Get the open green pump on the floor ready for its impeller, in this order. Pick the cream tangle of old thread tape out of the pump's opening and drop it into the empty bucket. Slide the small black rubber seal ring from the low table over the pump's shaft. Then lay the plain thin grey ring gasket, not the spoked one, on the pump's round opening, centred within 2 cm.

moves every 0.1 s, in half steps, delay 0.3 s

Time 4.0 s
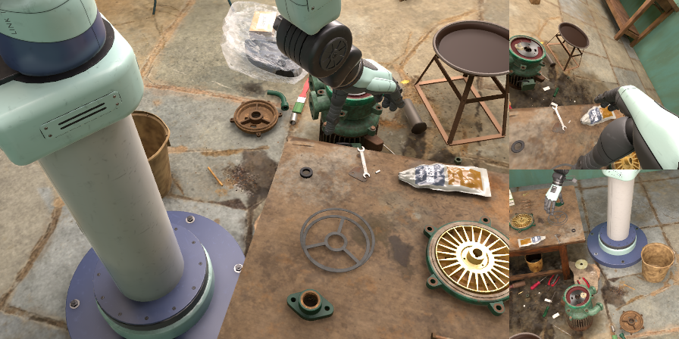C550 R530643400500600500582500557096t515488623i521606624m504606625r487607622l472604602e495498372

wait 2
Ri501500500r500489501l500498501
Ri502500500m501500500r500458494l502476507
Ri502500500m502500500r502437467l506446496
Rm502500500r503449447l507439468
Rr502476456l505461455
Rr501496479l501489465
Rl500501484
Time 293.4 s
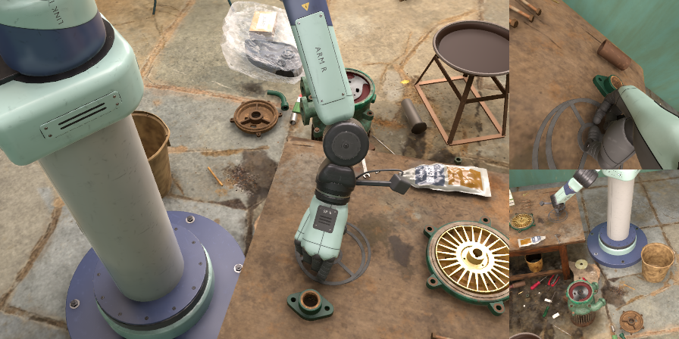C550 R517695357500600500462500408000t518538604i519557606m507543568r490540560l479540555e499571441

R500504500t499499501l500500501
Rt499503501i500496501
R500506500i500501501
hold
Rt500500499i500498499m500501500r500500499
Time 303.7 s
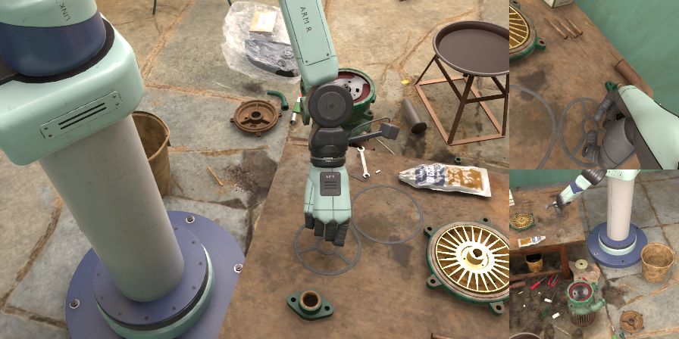C550 R521686370500600500500500400007t518531607i518563608m506544574r490540567l478539560e493561453

R518500529499456498500
R517500532502456499500
R517500532502456499500
R519498531500456500500
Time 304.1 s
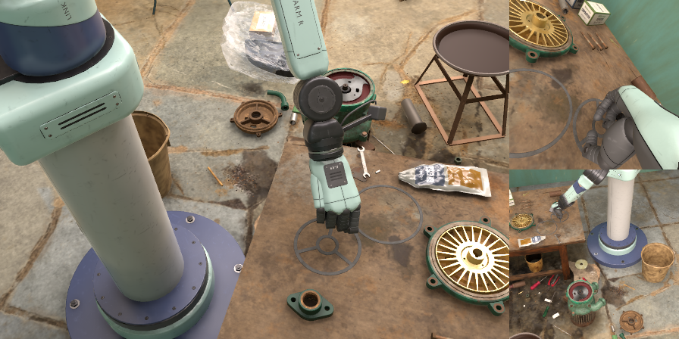C550 R524686375499600500528500404007t518531607i518563608m506544574r490540566l478539560e492559456

R519500531500456500500
R519500531500454500500
R516500530500456500500
R516498530500456500500
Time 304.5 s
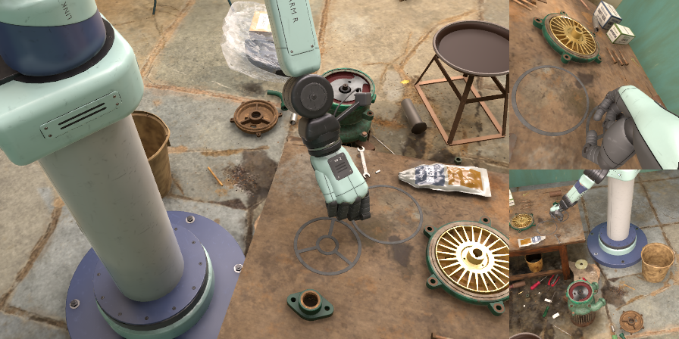C550 R527686381500600500552500415007t518531607i518563608m506544574r490540566l478539560e491557456

R515498526500460500500
R514500524502466499500
R510500518502474499500
R508500512502484499500
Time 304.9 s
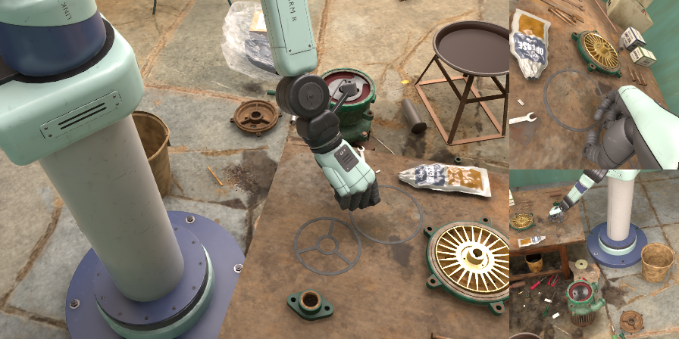C550 R530686387500600499574500432007t518531607i518563608m506544574r490540566l478539560e492557456

R503500505500492500500
hold
hold
hold
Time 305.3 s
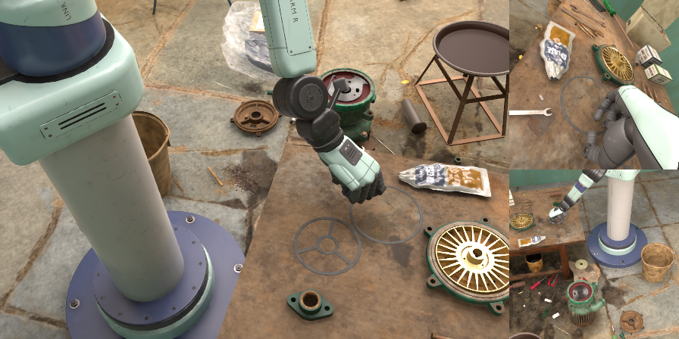C550 R532686390500600500585500447007t518531607i518563608m506544574r490540566l478539560e493556455

R500508500
R500516500
R499530498
R497538499
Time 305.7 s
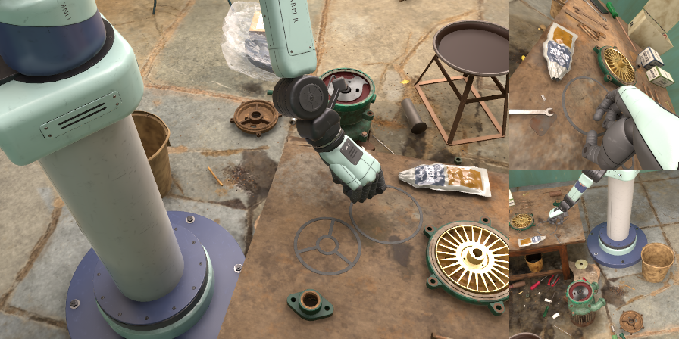C550 R533686390500600500585500448007t518531607i518563608m506544574r490540566l478539560e493556455

R497538499500498500500e492542503
R498532501
R500524500
R500518500
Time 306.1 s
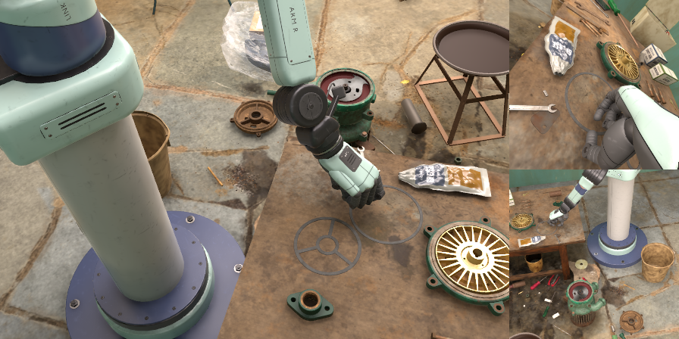C550 R533691390500600500585500448007t518531607i518563608m506544574r490540566l478539560e492560454

R500512500
hold
Ri500500501
Rt500505500i500496501
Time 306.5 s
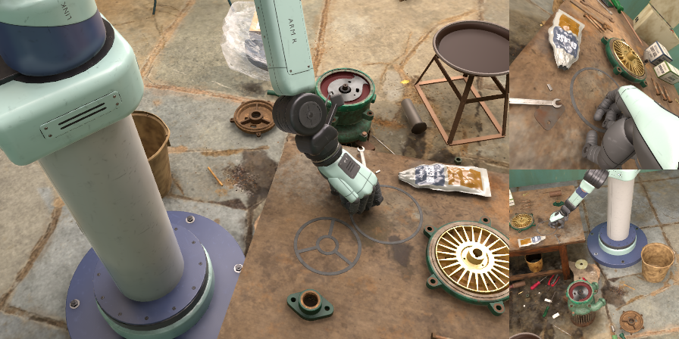C550 R532695390500600500586500448007t518531607i518563607m506544574r490540566l478539560e491566455

hold
Ri500495500
Ri501495500
hold
Rt500496500i501496501
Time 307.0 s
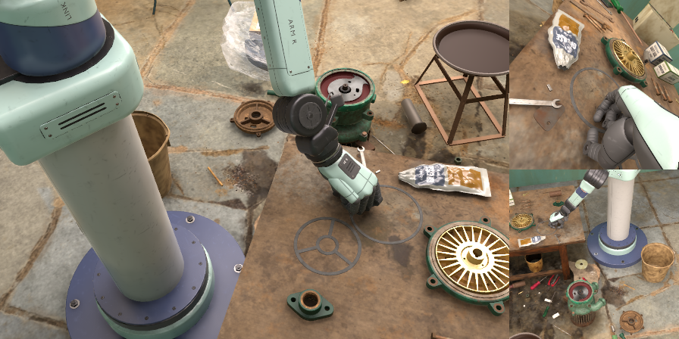C550 R533695390500600500586500448002t518535606i518560608m506544574r490540566l478539560e491566455

Ri500496501
hold
Ri500496500
Rt500503499i500499499l501500499
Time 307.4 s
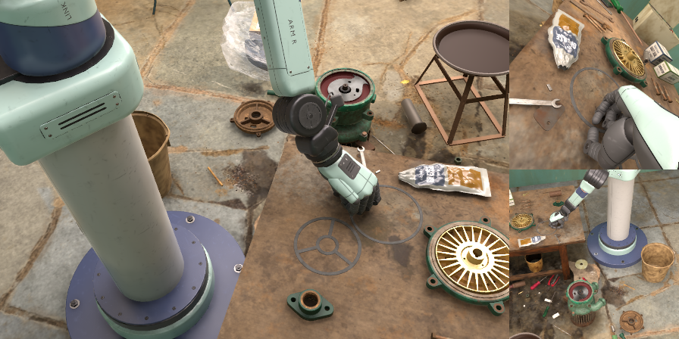C550 R533695390500600500586500448000t518534606i519556607m506544574r490540566l478539560e491566455

Rt500506498i500497498m500500497r500500497l501500497
hold
Rt500504499m500500497r500500497l501500497
Ri500497500m500500497r500500497l501500497
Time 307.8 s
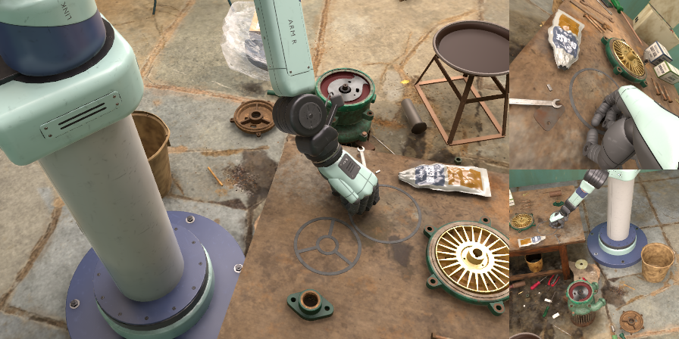C550 R533695390500600500586500448000t518534606i519553607m506544574r490540566l479539560e491566455

Rm500500497
Rt501504498m500500497r500500497l500500498
Ri501496499m500500497r500500497l500500498
hold
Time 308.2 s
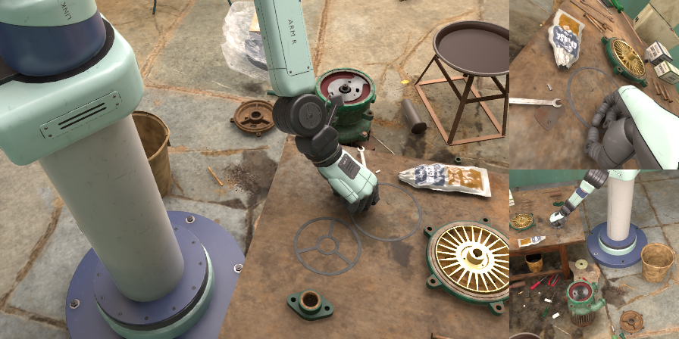C550 R533695390500600500586500448000t517535606i519552607m506544570r490540561l479539556e491566455

Rt501505498m500500497r500501498l500501498
hold
hold
R498498501m500501498r499501499l500501499
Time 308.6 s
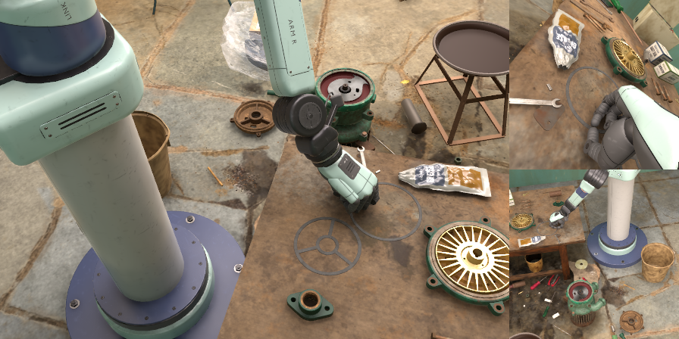C550 R533695390500600500586500448000t518535606i520552607m506544566r490540559l479539553e491566454

R498492501
R500484500
R500480500t500506498i500495498r500501499l500501499
R502476499
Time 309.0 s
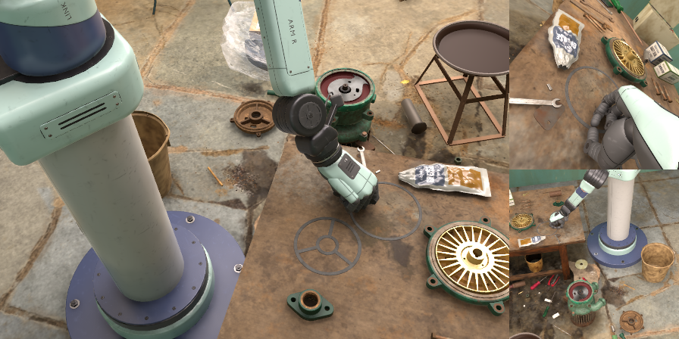C550 R532695390500600500586500448000t518535606i520552607m506544564r490541557l479541552e491566455

R503470498
R508456494
R513442491
R519430489
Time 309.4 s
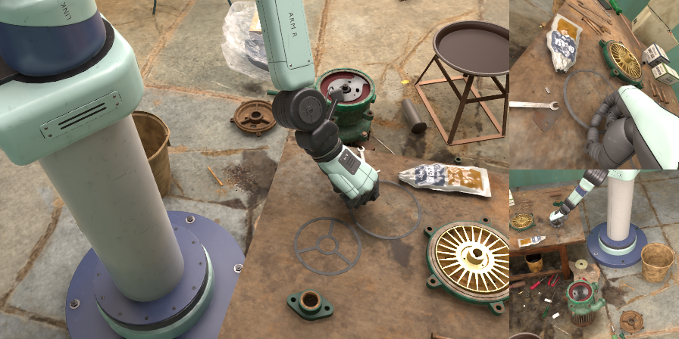C550 R533692390500600500586500448000t517536607i519552608m506545563r490542556l478542551e492563455

R521424488
R521420488e510420483
R520424486
R516440489
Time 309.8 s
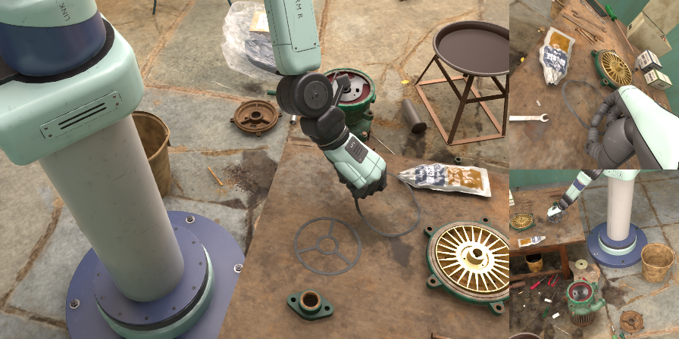C550 R535681389500600500586500448000t517536607i519552608m506545563r490542556l478542551e494553453

R512458492
R507478495
hold
hold
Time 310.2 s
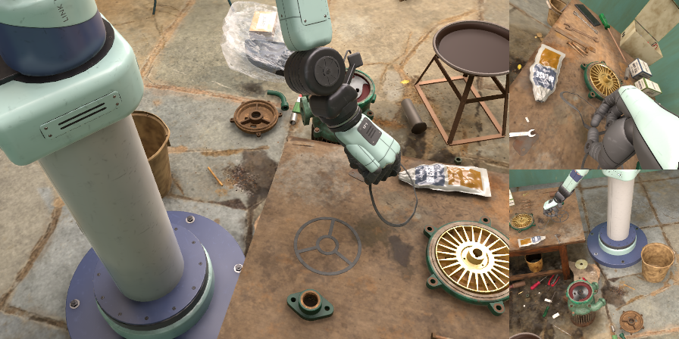C550 R538669387500600500586500448000t517536607i519552608m506545563r490542556l478542551e496540450

hold
R500500510500496500500
R501500519500492500500
R502500538500484500500
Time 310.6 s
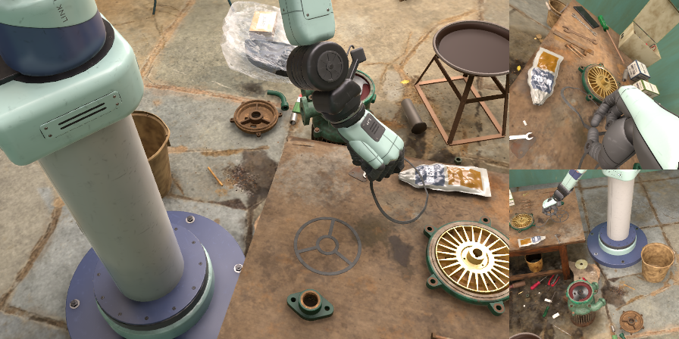C550 R539667386500600500586500448000t517536607i519552608m506545563r490542556l478542551e496537449

R502502552500474500500
R501500572500464500500
R501500582500458500500
R501500589500456500500e472500537
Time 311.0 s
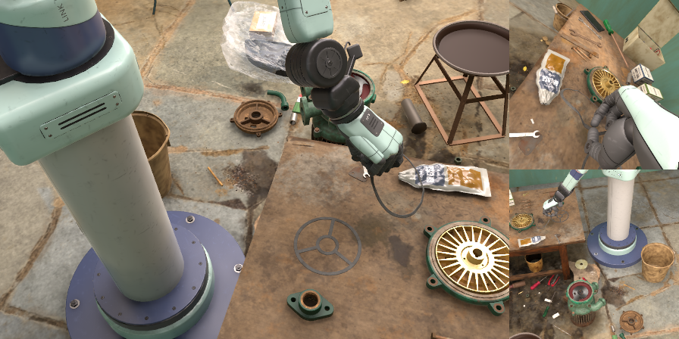C550 R539667390500600500589500454000t517536607i519552608m506545563r490542556l478542551e495537450

R502500591500456500500e471500535
R503500593500456500500e473500531
R503500593502456499500e477496526
R503500593502454499500e479496522
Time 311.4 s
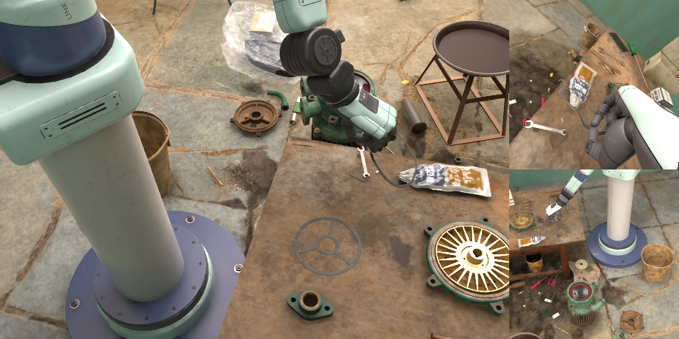C550 R539667405500600500597500477000t517536607i519552608m506545563r490542556l478542551e491536455

R502500591500454500500e479496519
R502502591500454500500e483496517
R502504591501454502500e484498516
R503506588501456502500e486500512
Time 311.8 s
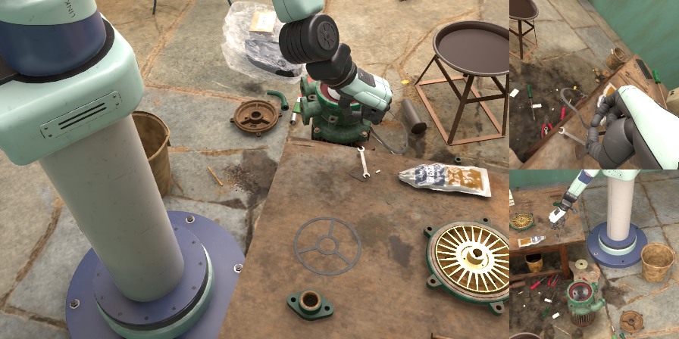C550 R539667421500600500600500505000t517536607i519552608m506545563r490542556l478542551e486536461

R503508588500456500500
R503510588502456499500
R503514588502454499500
R503516585500454500500
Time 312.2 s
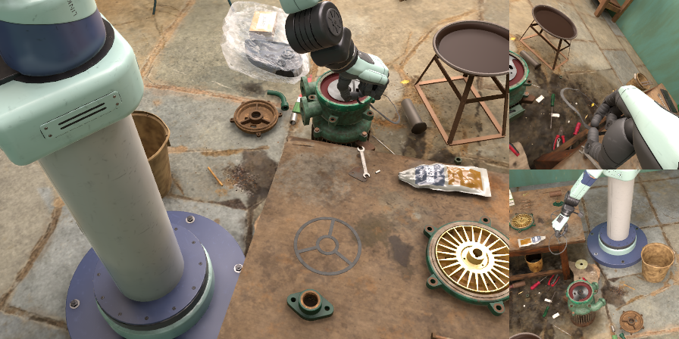C550 R540668437500600500595500532000t517536607i519552608m506545563r490542556l478542551e483535464

R501522587500456500500e496518508
R502528598500470500500e487524516
R502536613501484502500e477530523
R504544621
